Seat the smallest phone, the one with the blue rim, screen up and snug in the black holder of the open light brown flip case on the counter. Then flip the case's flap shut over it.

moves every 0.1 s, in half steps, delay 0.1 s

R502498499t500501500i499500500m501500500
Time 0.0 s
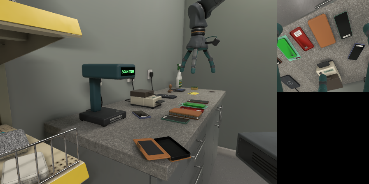C509 R566506437500600500400500495142t500418647i571541647m429541647e606419374

R488508502503486501500t500512500i490494500m510494500
R469520508503464501500
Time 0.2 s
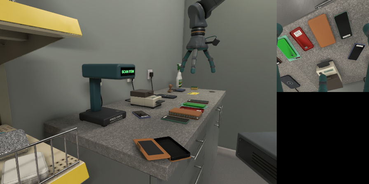C509 R566506437500600500400500493142t500421647i568540647m432540647e606419374

R441540514505440502500t500511500i491495500m509495500
R413558520507422502500t500507499i491495499m509495499
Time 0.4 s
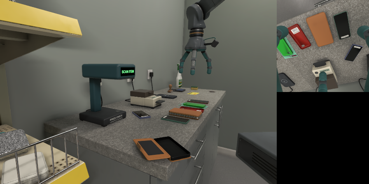C509 R560510439499600502403500474123t500431647i560535647m440535647e603420376

R396570525509414501500t500506500i497498500m503498500
R386578526511410500500t500505500i497498500m503498500
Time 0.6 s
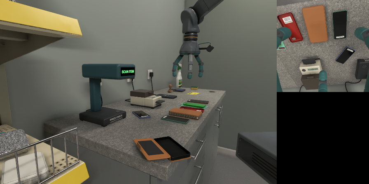C509 R554514440499600503410500457114t500434647i556532647m444532647e598423379

R384578527513408499500t500499500i498499500m502499500
R381580526513406499500t500502501i487493500m513493500
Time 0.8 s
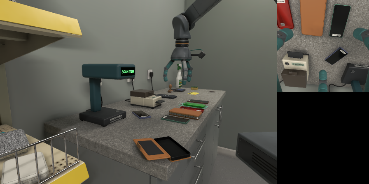C509 R544521443498600506423502436113t500436647i556532647m444532647e591427383

R381580526512406498500t500501500i497498500m503498500
R381580526512408498500t500503500i497498500m503498500
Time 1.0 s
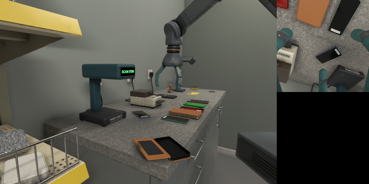C509 R532529446497600509448506415103t500437647i550529647m450529647e585432387

R382580528513408495500i504502500m496502500
R382580528513408495500
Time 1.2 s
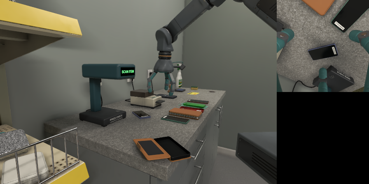C509 R522535448496599511472509405105t500438647i552530647m448530647e578439390

R388574526515410494500
R400566523515414494500t500501500
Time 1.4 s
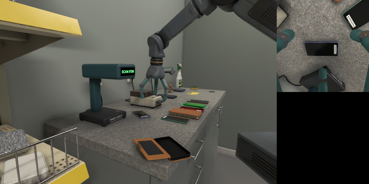C509 R515540450496599513491512401106t500438647i553530647m447530647e571446393

R417554519513420495500
R435542514512428493500
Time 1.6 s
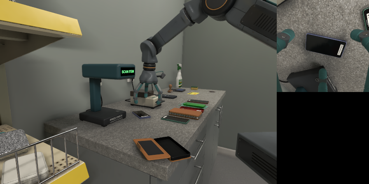C509 R508545451494599515514516402106t500438647i553530647m447530647e566452394

R457528510509446495500
R478514504507468497500
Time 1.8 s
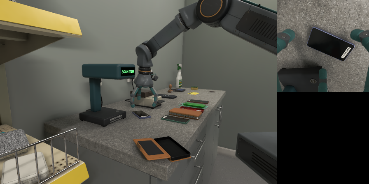C509 R503549452493598517534518408106t500439647i553530647m447530647e563456395

hold
hold
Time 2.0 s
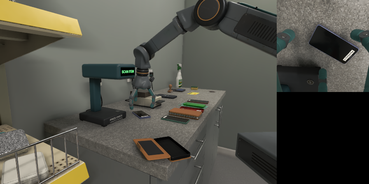C509 R502549453493598518537519409106t500439647i553530647m447530647e562457395

hold
hold
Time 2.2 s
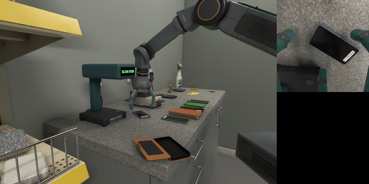C509 R502549453493598518537520409106t500439647i553530647m447530647e562457395

hold
hold
R504494500
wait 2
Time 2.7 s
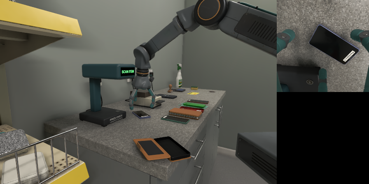C509 R502549453493598518537520409106t500439647i553530647m447530647e563456395

hold
R502500499t500502500
R500508500t500512500i491495500m509495500
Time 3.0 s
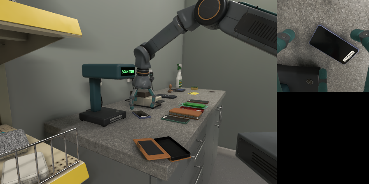C509 R502549453493598518537520409106t500439647i553530647m447530647e563456395

R500520500
R498528501t500510500i491495500m509495500
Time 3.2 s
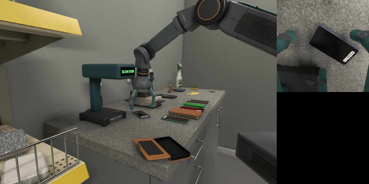C509 R502551453493598518537520409089t500449647i546526647m454526647e562457395

R499534498i490494500m510494500
R499534498498500501500t500503500i490494500m510494500
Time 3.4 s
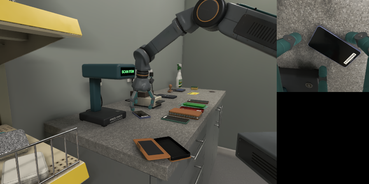C509 R502554453493598518537519409080t500451647i541524647m459524647e562458395

R502530499t500503500i490494500m510494500
R502520499t500511500i489494500m511494500
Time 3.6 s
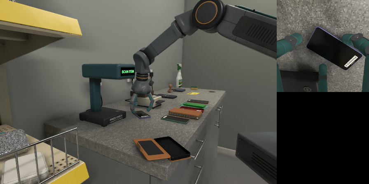C509 R502556453493598517537519409070t500453647i535520647m465520647e561460396

R502512499500500500500t500512500i489494500m511494500
R502506499t500512499i489494499m511494499
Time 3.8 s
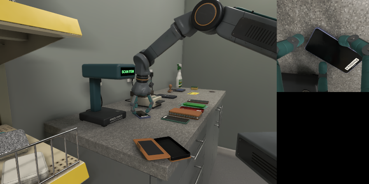C509 R502557453493598517537519409059t500460647i532518647m468518647e561460396

Rt500513499i489494499m501500499
Rt500513500i498501499
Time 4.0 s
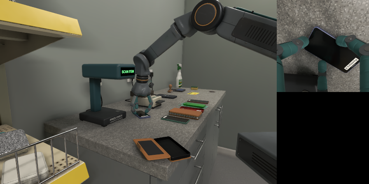C509 R502557453493598517537519409053t500466646i531515648m468516648e561461396

Rt500502499i492498497m509498497
Rt500503498i487495495m517493496
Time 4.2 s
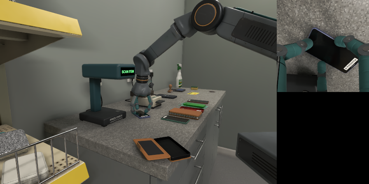C509 R502557453493598517537519409049t500472646i530515647m467516647e561461396

Rt500506495i479491492m524489492
Rt500509496i477490491m525489491
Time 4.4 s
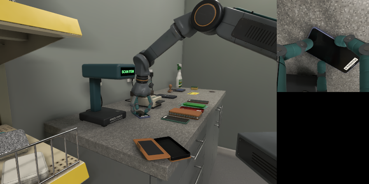C509 R502557453493598517537519409045t500476643i531511646m468512646e561461396

R502500499
Rm524494492
